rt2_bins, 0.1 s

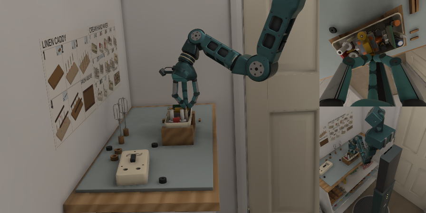R 455 -145 135, 0 0 -100, -80 -60 0, 7, tips 0 -12 152, 9 5 151, -11 6 153. Base. Camera 365 1368 527, 12 -96 -25, -99 -10 -8

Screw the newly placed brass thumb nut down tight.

0 128 128 129 128 128 82 242 128 128 128 128 128 128 128 128 128 128 128 128
